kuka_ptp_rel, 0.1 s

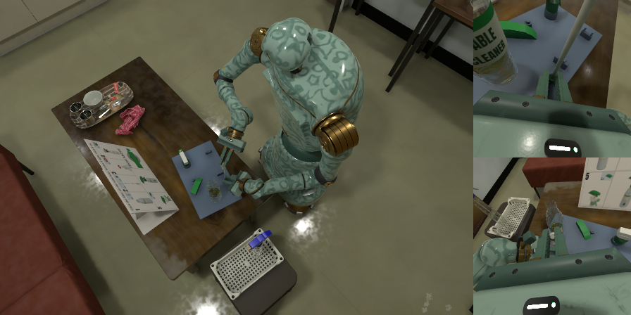R joints 50 28 -74 130 19 -84 -105, 474 15 709, 68 48 -56, 57 -82 0, 11. L joints 10 3 -18 97 -149 57 -75, 475 16 529, 43 -71 -57, -86 -52 0, 14. Torso joints 132. Base. Camera 627 562 1866, -17 -42 -89, -90 44 -4

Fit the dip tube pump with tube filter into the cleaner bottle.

R: PTP_REL {A1 0.06, A2 0.01, A3 0.10, A4 0.17, A5 0.21, A6 -0.20, A7 0.00}
R: GRIP(0.0)
L: GRIP(0.0)
